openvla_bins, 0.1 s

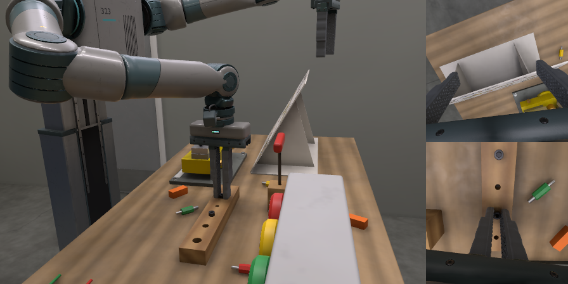R 21 117 840, 4 96 28, -92 -7 38, 12. L 330 -264 1055, 4 96 28, -46 26 -85, 128. Base. Camera 387, -4 -96 -27

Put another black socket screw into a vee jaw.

128 123 127 128 128 128 0 128 128 128 128 128 128 255 128 128 128
